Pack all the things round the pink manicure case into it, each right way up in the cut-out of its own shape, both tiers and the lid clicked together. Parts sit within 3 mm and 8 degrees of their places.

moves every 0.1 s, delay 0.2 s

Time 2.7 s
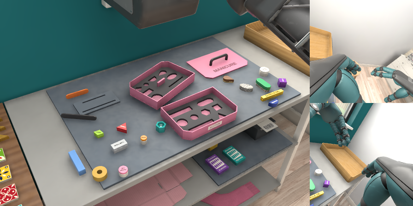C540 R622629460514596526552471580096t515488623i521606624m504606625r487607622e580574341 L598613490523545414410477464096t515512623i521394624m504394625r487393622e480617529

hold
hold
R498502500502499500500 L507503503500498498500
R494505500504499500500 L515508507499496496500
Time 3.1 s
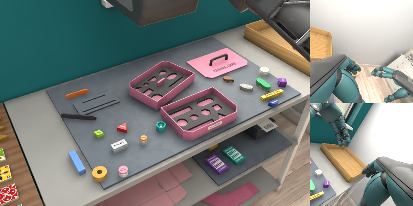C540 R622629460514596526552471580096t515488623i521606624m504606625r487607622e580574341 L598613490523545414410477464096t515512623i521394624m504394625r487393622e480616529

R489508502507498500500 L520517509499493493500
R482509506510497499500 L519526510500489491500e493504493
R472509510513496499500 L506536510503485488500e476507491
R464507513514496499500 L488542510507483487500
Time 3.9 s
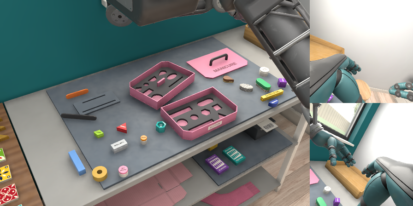C540 R605633466513586549546450574096t515488623i521606624m504606625r487607622e569584338 L599633498556545430421502438096t515512623i521394624m504394625r487393622e466621519

R475504506501504500500 L443518510521491505500e444491463
R476506504499505501500 L442515508521493508500e447486471
R475510503497505502500 L442512507522495511500e450483479
R474513501494505502500 L442510507522497514500e454480481
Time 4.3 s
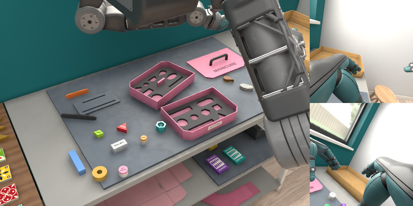C540 R594634469516583553548447569096t515488623i521606624m504606625r487607622e555594339 L577643502563563454431518430096t515512623i521394624m504394625r487393622e443620504

R473517497491506504500 L444509505521500518500
R472521494488506505500 L446510504519501521500
R470526492485506507500 L451510504517501523500
R469528488483506508500 L456511503515501525500
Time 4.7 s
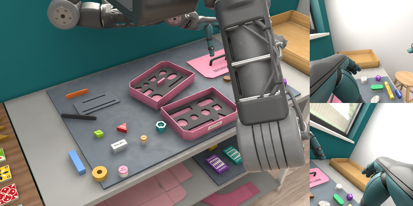C540 R584641468516589543556456570096t515488623i521606624m504606625r487607622e545600341 L554648505548585478428524434096t515512623i521394624m504394625r487393622e424613496

R470527485483505507500 L463511502512501525500
R472524485484504507500 L469511503509499522500
R476519486487502506500 L477508503506498518500
R483514489490502505500 L484506502504498513500
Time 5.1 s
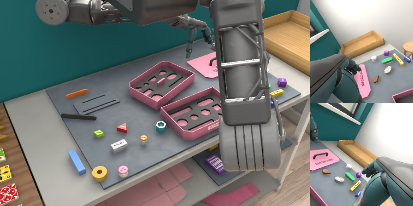C540 R571652462509597521565478573096t515488623i521606624m504606625r487607622e537604344 L536653507518598495422511439096t515512623i521394624m504394625r487393622e417608493

R491507494 L493502500502499507500
R497502498498500501500 L497501500501500503500
L500500500
hold
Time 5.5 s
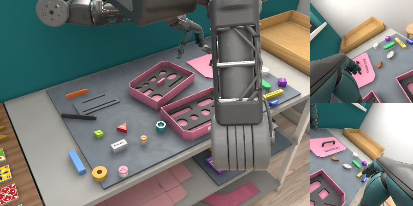C540 R565657458504599510568490573096t515488623i521606624m504606625r487607622e533606345 L529655508502600501422502437096t515512623i521394624m504394625r487393622e418608491

hold
hold
B500500502
B501500506
B503500513
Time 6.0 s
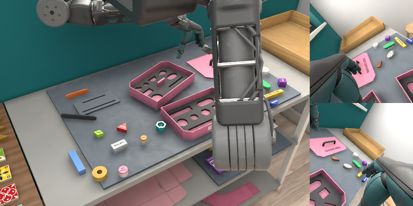C540 R565657458503600509568491573096t515488623i521606624m504606625r487607622e534606345 L529655508502600501422502437096t515512623i521394624m504394625r487393622e418609491

B504500520
B506500528
B507500535
B509499542
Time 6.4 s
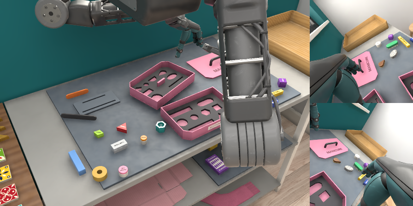C540 R565657462503600509564491576096t515488623i521606624m504606625r487607622e538606347 L528655511502600501425502434096t515512623i521394624m504394625r487393622e417609489

B510499548
B512499554
B513498559
B515497565
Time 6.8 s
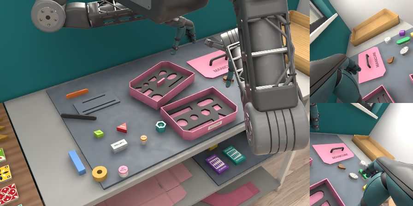C540 R565657473502600510555491583096t515488623i521606624m504606625r487607622e551606355 L522655517502600501434502425096t515512623i521394624m504394625r487393622e415608482

B516496570
B518495574
B519494578
B520492582
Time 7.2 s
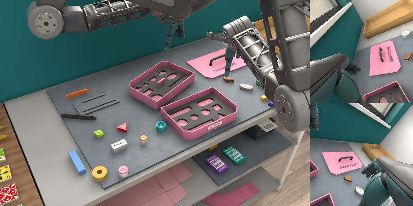C540 R564657490500600510538491592096t515488623i521606624m504606625r487607622e572606371 L513655525502600501449502414096t515512623i521394624m504394625r487393622e415608471

B520490585
B520489586
B520488588
B520486589
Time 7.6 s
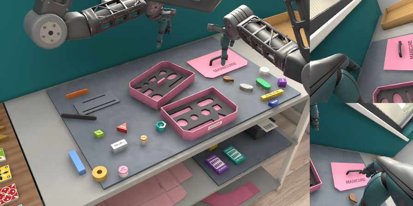C540 R560657509498600510515491598096t515488623i521606624m504606625r487607622e595606394 L503655531502600502470502404096t515512623i521394624m504394625r487393622e419608456

R500500500 B519485590
B518484589
B516483589
B514482587
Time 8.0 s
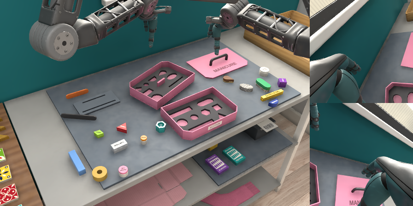C540 R553657526496600509490491599096t515488623i521606624m504606625r487607622e615606425 L492655533501600502496502400096t515512623i521394624m504394625r487393622e429608440

B513481585
B512482583
B510482580
B508483576
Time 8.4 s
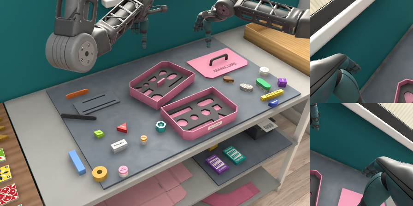C540 R543657539494600507466491594096t515488623i521606624m504606625r487607622e628606456 L482655530501600502520502402096t515512623i521394624m504394625r487393622e444608425

B507484572
B505485567
B504486562
B503488556
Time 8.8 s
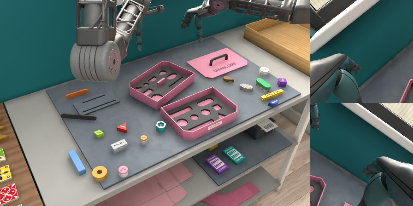C540 R533657546492600506447491584096t515488623i521606624m504606625r487607622e634606484 L475655525500600502541502409096t515512623i521394624m504394625r487393622e461608414

B502489551
B501491545
B501492538
B501494531
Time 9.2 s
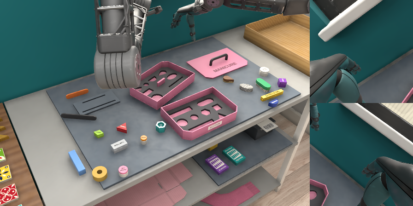C540 R525657548491600504434491575096t515488623i521606624m504606625r487607622e634606504 L471655518500600502555502416096t515512623i521394624m504394625r487393622e475608406

B501495524
B500497517
B499498509
hold
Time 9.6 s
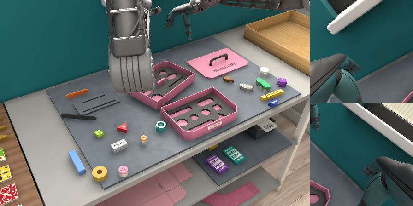C540 R520657549491600504428491569096t515488623i521606624m504606625r487607622e632606515 L469655514499600502561502421096t515512623i521394624m504394625r487393622e484608403

hold
hold
hold
hold
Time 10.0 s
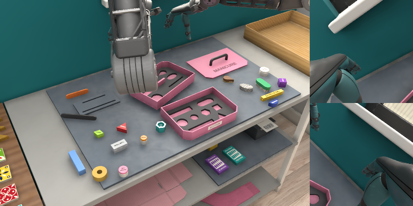C540 R520657549491599504427491568096t515488623i521606624m504606625r487607622e632606517 L469655514499600502562502422096t515512623i521394624m504394625r487393622e485609402

hold
Li501500500r500507501
Li502500500m501500500r500533498
Li502500500m502500500r502561474
Lr502554453
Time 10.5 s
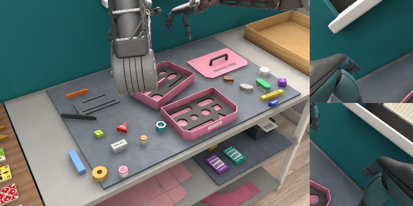C540 R520657549491600504427491568096t515488623i521606624m504606625r487607622e632606517 L469655514499600502562502422096t515512623i521394624m504394625r488395622e485609402

Lr504529451
Lr502507474
hold
Lr500500495
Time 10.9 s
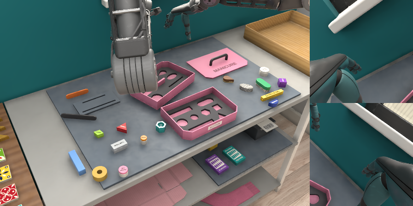C540 R520657549491600504427491568096t515488623i521606624m504606625r487607622e632606517 L469655514499600502562502422096t515512623i523394624m506394625r490459578e486609402

hold
Ri501500500r500494501
Ri502500500m501500500r500467498
Rm502500500r502439474
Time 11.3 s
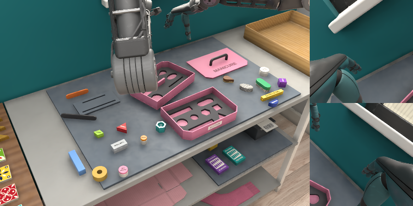C540 R520657549491600504427491568096t515488623i521606624m504606625r487607622e632606517 L469655514499600502562502422096t515512623i523394624m506394625r490460567e486609402

Ri502500500r502445453
Rr505471451
Rr502493473
hold
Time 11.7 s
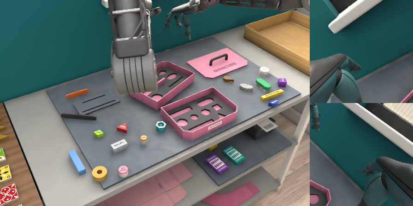C540 R520657549491600504427491568096t515488623i523606624m506606625r489546597e632606517 L469655514499600502562502422096t515512623i523394624m506394625r490460566e486609402

Rr500500495
R502499500499499499500t500510501i500486501m500489500 Lt500490501i501514501m500511500
R505496500498496497500t500512501i500485501m500488500 Lt500488501i501515501m500512500
R511496500496492495500t500514501i500487500m500488500 Lt500486501i500513500m500512500
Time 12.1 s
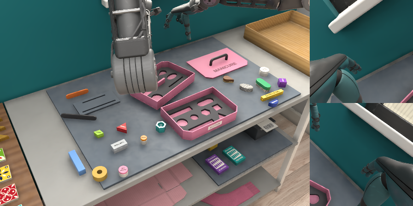C540 R520657549491600504427491568096t515488623i524605624m506606625r491540569e632606517 L469655514499600502562502422096t515512623i523394624m506394625r490460566e486609402

R517499499494488493500t500512500i500489500m500488500 Lt500488500i500511500m500512500
R521502498493486491500t500513500i500490500m500488500 Lt500487500i500512500m500512500
R522504498494485490500t500505500i500495500m500489500 Lt500488500i500512500m500512500
R522505497494485489500t500504500i500497500m500495500 Lt500490500i500505500m500511500
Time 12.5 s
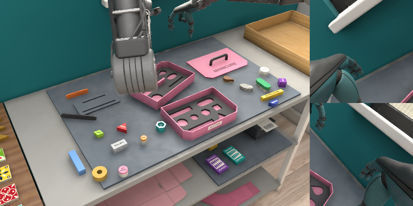C540 R524656548497600498420499561071t515503624i524588625m506591625r490540566e636602524 L469655514499600502562502422071t515497624i524412625m506409625r490460566e485609402

R522506496495485490500t500502500i500498500m500499500 Lt500497500i500503500m500505500
R522506497495484490500t501513499i499493499m500496499r500500498 Lt500498500m500504500
R523507497496483491500t500502500i500498500m500498500r499500500 Lt500499500i500502500
R522506497497483491500i500501500m500499500r500500501 Lt500490499i499506499m500506499r500500498
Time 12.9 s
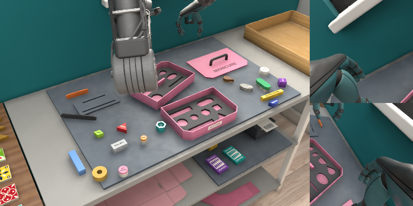C540 R533658546513599491411515542055t515511624i524581626m506582625r490540566e639595536 L469655514499600502562502422047t515484624i524423625m506423625r490460566e486609402

R523506495498483492500r500500501 Lt500497500i500502500m500502500r500500499
R523507495499482493500i500502500 L501499498501499501500t500501500i500499500m501499500r500500501
R524507496499482495500 L503497494502498502500t500504500r500500501
R523507495500481496500 L506498488504497503500t500502500m500498500
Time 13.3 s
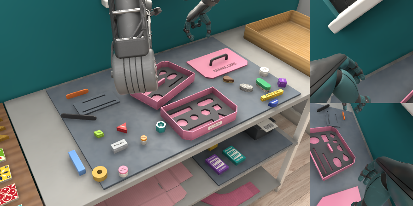C540 R543660545527596492406528519051t515514624i524579625m506580625r490540566e641588544 L469655514499600502562502422037t515479624i523427625m506427625r490460565e486609402

R524507495500481497500 L509502481505496505500
R524507494500481497500 L512506476506495506500
R525507495500481498500 L514509474507494507500
R524507495500481499500 L515510473507494507500e514472477
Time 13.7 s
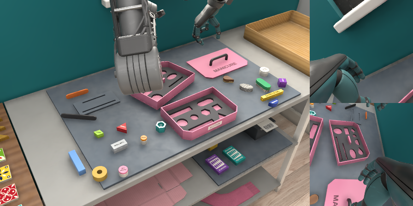C540 R553663543534594500406534493052t515513624i524580625m506580625r490540566e644581548 L471655509495600507565509425043t515482624i524424625m506424625r490460566e489604396

R525507495500481499500 L515511473506493506500e498480481
R525506495501481499500 L514510474505493505500e484488486
R524506495501481499500 L513511474504492504500e478495490
R524506495500481500500 L513511473502492503500e476498494
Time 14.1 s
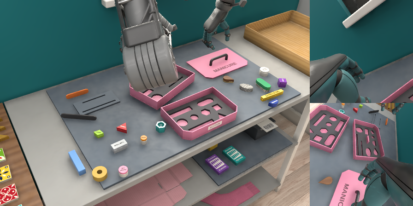C540 R563666542535593510412536468052t515513624i524580625m506580625r490540566e647573551 L477659499485598515570521432043t515482624i524424625m506424625r490460566e494593387

R525507495500481500500 L513511474501492502500e477502497
R525507496500481500500 L513511475500492501500e479503500
R525507496500481500500 L513512475500492501500e489501500
R525506496500481501500 L513511474499492500500e497498499
